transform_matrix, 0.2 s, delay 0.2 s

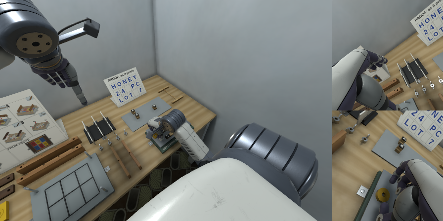R 424 -245 908, -1 6 -100, 100 0 -1, 26, tips 16 18 107, 16 75 108, 6 44 67, -10 40 58, -22 41 53. L 518 -46 1245, 0 0 -100, -100 0 0, 96, tips 15 12 123, 21 -106 124, 4 -106 125, -13 -107 122, -28 -104 102. Camera 110 -52 1490, 51 -44 -74, -65 -76 0
right matrix: 0.002 1.000 -0.009 0.424 0.998 -0.001 0.056 -0.245 0.056 -0.009 -0.998 0.908; gripper: 0.026; thumb: 0.016 0.018 0.107; index: 0.016 0.075 0.108; middle: 0.006 0.044 0.067; ring: -0.010 0.040 0.058; little: -0.022 0.041 0.053
left matrix: 0.000 -1.000 0.002 0.518 -1.000 0.000 -0.002 -0.046 0.002 -0.002 -1.000 1.245; gripper: 0.096; thumb: 0.015 0.012 0.123; index: 0.021 -0.106 0.124; middle: 0.004 -0.106 0.125; ring: -0.013 -0.107 0.122; little: -0.028 -0.104 0.102

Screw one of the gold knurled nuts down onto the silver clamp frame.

right matrix: 0.002 1.000 -0.011 0.424 0.998 -0.002 0.056 -0.245 0.056 -0.011 -0.998 0.926; gripper: 0.025; thumb: 0.016 0.019 0.107; index: 0.016 0.076 0.108; middle: 0.006 0.044 0.074; ring: -0.010 0.040 0.064; little: -0.021 0.039 0.059
left matrix: 0.000 -1.000 0.002 0.518 -1.000 0.000 -0.001 -0.047 0.001 -0.002 -1.000 1.245
